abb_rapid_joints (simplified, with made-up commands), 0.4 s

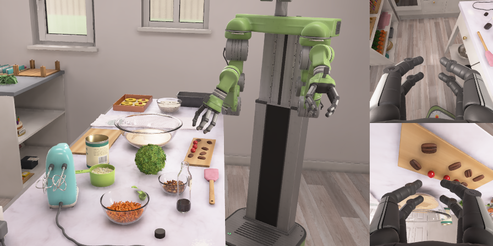R joints -26 2 43 90 82 158 64, 537 -98 1000, 41 -28 -87, 56 83 0, 34, tips 18 -25 147, 18 25 146, -18 25 147, -18 -25 147. L joints 26 -26 84 95 127 138 -143, 475 386 1155, 64 30 -71, 43 -90 0, 31, tips 18 24 147, 18 -23 147, -18 -24 147, -18 23 147. Torso joints 702. Base. Camera 1854 785 1519, -77 -56 -30, -60 80 3
T_ROB_R: MoveAbsJ [-25.8,2.3,42.9,90.2,82.5,157.8,64.1], v10, fine, tool0;
T_ROB_R: g_MoveTo 34.2;
T_ROB_R: Set_thumb [18.4,-24.9,146.7];
T_ROB_R: Set_index [18.4,25.3,146.4];
T_ROB_R: Set_middle [-18.4,24.8,146.5];
T_ROB_R: Set_ring [-18.4,-24.8,146.5];
T_ROB_L: MoveAbsJ [25.6,-26.1,84.2,95.0,127.2,138.5,-143.2], v10, fine, tool0;
T_ROB_L: g_MoveTo 31.0;
T_ROB_L: Set_thumb [18.2,23.7,146.7];
T_ROB_L: Set_index [18.4,-23.3,146.9];
T_ROB_L: Set_middle [-18.4,-23.5,146.6];
T_ROB_L: Set_ring [-18.4,23.4,146.7];
Set_torso [702.0];
Set_base [0.0,0.0,0.0];

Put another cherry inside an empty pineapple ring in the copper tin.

T_ROB_R: MoveAbsJ [-23.4,6.7,30.2,95.4,93.5,146.8,73.1], v150, fine, tool0;
T_ROB_R: Set_thumb [18.4,-24.9,146.6];
T_ROB_R: Set_index [18.4,25.2,146.3];
T_ROB_R: Set_middle [-18.4,24.2,146.4];
T_ROB_R: Set_ring [-18.4,-24.1,146.4];
T_ROB_L: g_MoveTo 30.9;
T_ROB_L: Set_thumb [18.2,23.8,146.7];
T_ROB_L: Set_index [18.4,-22.9,147.3];
T_ROB_L: Set_middle [-18.4,-24.2,146.7];
T_ROB_L: Set_ring [-18.4,23.7,147.1];
Set_base [-0.1,-0.2,0.0];
